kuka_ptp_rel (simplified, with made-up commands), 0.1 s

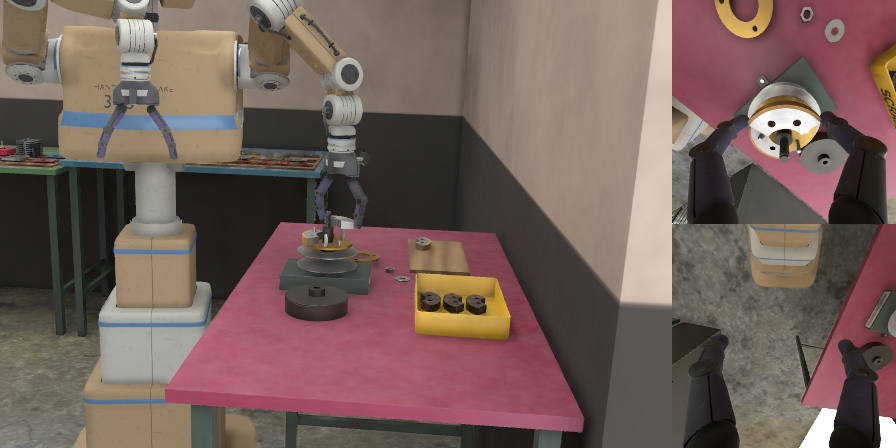R joints 127 -10 -98 98 -70 33 111, 284 7 280, 0 0 -100, 0 100 0, 126, tips 0 -74 146, 0 74 147. L joints 122 -3 130 125 42 7 20, 281 435 143, -1 1 -100, 72 69 0, 83, tips 0 51 146, 0 -49 147. Torso joints 540. Base. Camera 1871 270 513, -97 10 -23, 9 100 3

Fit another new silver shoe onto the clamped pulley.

L: PTP_REL {A1 -0.76, A2 -0.22, A3 -0.41, A4 -0.21, A5 0.74, A6 -0.35, A7 0.22}
L: GRIP(68.5)
